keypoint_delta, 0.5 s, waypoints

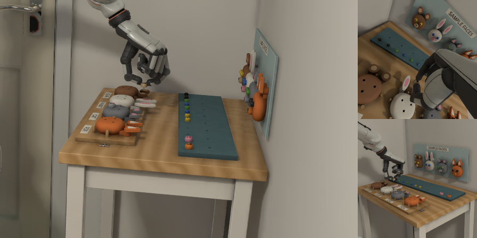R -68 393 1672, -2 100 0, 100 2 -5, 2, tips 24 49 155, 26 82 157, 9 63 92, -14 60 82, -30 59 74. Base. Camera 460, 2 28 96, 100 -8 0

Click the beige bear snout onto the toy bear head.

R443504598499500501490501501t501504498i501496498m500500500r500500500l500500500
